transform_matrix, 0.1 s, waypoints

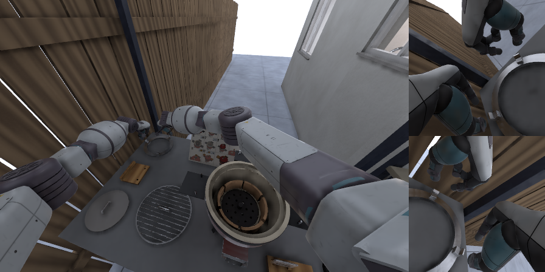R 1015 -63 83, 22 -26 -94, 92 38 11, 17, tips 21 32 153, 23 84 155, 9 54 93. L 1036 109 83, 27 20 -94, -79 60 -10, 17, tips 22 -32 153, 23 -84 155, 9 -54 92. Base. Head -21 41. Camera 182 -30 733, 70 -27 -66, -36 -93 0
right matrix: -0.327 0.920 0.216 1.015 0.887 0.377 -0.265 -0.063 -0.325 0.105 -0.940 0.083; gripper: 0.017; thumb: 0.021 0.032 0.153; index: 0.023 0.084 0.155; middle: 0.009 0.054 0.093
left matrix: -0.547 -0.793 0.268 1.036 -0.773 0.601 0.203 0.109 -0.322 -0.096 -0.942 0.083; gripper: 0.017; thumb: 0.022 -0.032 0.153; index: 0.023 -0.084 0.155; middle: 0.009 -0.054 0.092
base: 0.000 0.000 0.000
head: -0.369 0.721

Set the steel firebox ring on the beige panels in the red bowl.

right matrix: -0.325 0.922 0.212 1.015 0.889 0.374 -0.264 -0.064 -0.323 0.103 -0.941 0.066; index: 0.023 0.084 0.154; middle: 0.008 0.055 0.093
left matrix: -0.547 -0.793 0.268 1.038 -0.772 0.602 0.204 0.109 -0.323 -0.096 -0.941 0.067; gripper: 0.018; thumb: 0.023 -0.030 0.152
base: 0.000 0.000 -0.001
head: -0.367 0.721
